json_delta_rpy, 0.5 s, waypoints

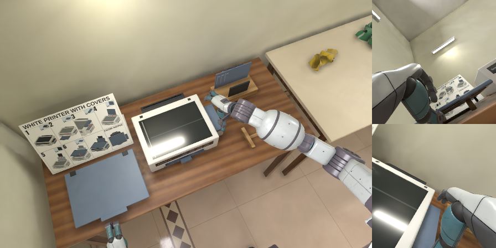R 759 -109 114, 9 12 -99, 100 -5 8, 119, tips 21 -33 141, 30 148 141, 6 149 142. L 508 518 75, 96 -5 -26, -26 1 -96, 16, tips 21 -9 153, 29 -44 130, 7 -47 128. Base. Camera 240 284 1251, 42 -19 -89, -44 -90 -1

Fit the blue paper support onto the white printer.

{"right": {"position": {"x": 1.3, "y": -4.1, "z": 27.1}, "rotation": {"roll": 0.0, "pitch": 0.3, "yaw": 0.1}, "thumb": {"thumb_x": -0.2, "thumb_y": -0.1, "thumb_z": -0.1}, "index": {"index_x": -0.2, "index_y": -0.2, "index_z": 0.7}, "middle": {"middle_x": -0.1, "middle_y": 0.0, "middle_z": 0.1}}, "left": {"position": {"x": -0.6, "y": -0.1, "z": -1.2}, "rotation": {"roll": 0.0, "pitch": 0.1, "yaw": 0.0}, "thumb": {"thumb_x": -0.1, "thumb_y": 0.1, "thumb_z": 0.0}, "index": {"index_x": 0.0, "index_y": -0.1, "index_z": 0.0}, "middle": {"middle_x": 0.0, "middle_y": 0.1, "middle_z": -0.1}}}
